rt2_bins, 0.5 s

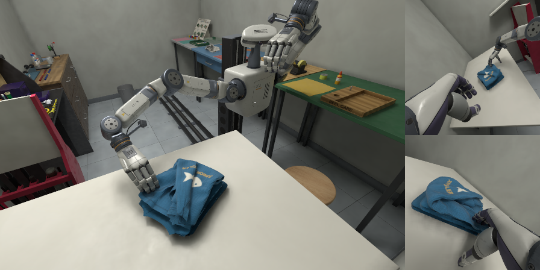R 281 -802 844, 27 7 -96, 96 5 27, 93, tips 15 -7 124, 21 101 125, 4 101 125, -13 102 122, -28 99 105. L 370 -306 1143, 5 -25 -97, -13 96 -25, 22, tips 15 -28 124, 21 -66 125, 4 -65 125, -13 -67 121, -28 -68 109. Base. Camera 777 -917 1362, -66 48 -58, 61 79 -5

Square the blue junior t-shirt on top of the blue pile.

0 135 130 129 128 128 128 7 128 128 128 128 128 128 129 128 128 128 128 128 128 128 128 128 128 128 128 128 128 194 128 128 128 128 128 128 128 128 128 128 128 128 128 128 128 128 128 128
